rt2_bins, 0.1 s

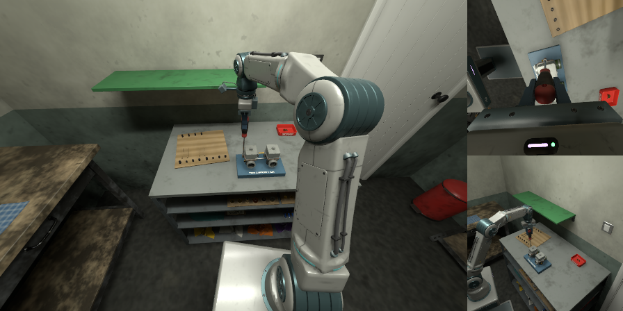R 559 188 290, 0 -2 -100, 100 3 0, 31. Camera 3 161 672, 69 9 -72, 13 -99 0

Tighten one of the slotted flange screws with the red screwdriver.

0 129 128 128 127 128 84 202
